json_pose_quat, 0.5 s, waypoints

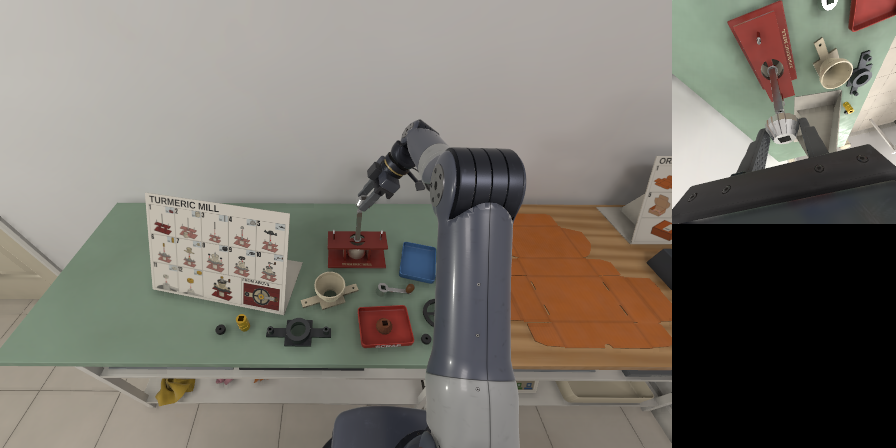R 645 151 245, -6 53 -85, -100 -9 1, 44. Base. Camera 23 163 781, 70 7 -71, 11 -99 0
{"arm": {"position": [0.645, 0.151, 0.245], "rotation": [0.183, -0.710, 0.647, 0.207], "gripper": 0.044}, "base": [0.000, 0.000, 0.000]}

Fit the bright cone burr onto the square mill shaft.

{"arm": {"position": [0.646, 0.160, 0.244], "rotation": [0.186, -0.710, 0.647, 0.208], "gripper": 0.030}}
